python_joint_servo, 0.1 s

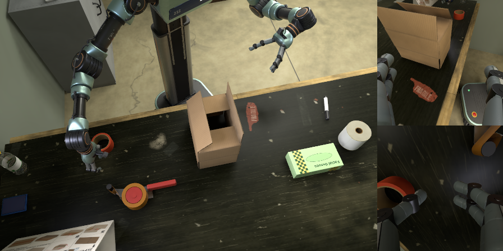R joints 12 61 57 59 -85 13, 396 -687 115, 0 1 -100, 75 -67 0, 39, tips 0 -29 145, 12 28 147, -12 28 146. L joints 15 27 106 92 -97 26, 460 147 297, -1 -88 -47, -100 4 -7, 126, tips 0 75 146, 12 -74 147, -12 -74 147. Torso joints 810. Base. Camera 1047 -557 1318, -42 22 -88, 54 84 -5
right.servo_j([0.211, 1.058, 0.996, 1.031, -1.487, 0.233])
right.gripper.move(0.039)
right.move_thumb(0.000, -0.029, 0.145)
right.move_index(0.012, 0.028, 0.147)
right.move_middle(-0.012, 0.028, 0.146)
left.servo_j([0.269, 0.466, 1.859, 1.606, -1.696, 0.449])
left.gripper.move(0.126)
left.move_thumb(0.000, 0.075, 0.146)
left.move_index(0.012, -0.074, 0.147)
left.move_middle(-0.012, -0.074, 0.147)
torso.move(0.810)
base.move(0.000, 0.000, 0.000)

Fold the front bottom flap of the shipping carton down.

right.servo_j([0.190, 1.070, 1.013, 1.051, -1.480, 0.243])
right.move_index(0.012, 0.028, 0.146)
right.move_middle(-0.012, 0.027, 0.146)
left.servo_j([0.262, 0.475, 1.868, 1.613, -1.691, 0.451])
left.move_thumb(0.000, 0.076, 0.146)
left.move_index(0.012, -0.073, 0.147)
base.move(-0.003, -0.005, 0.057)
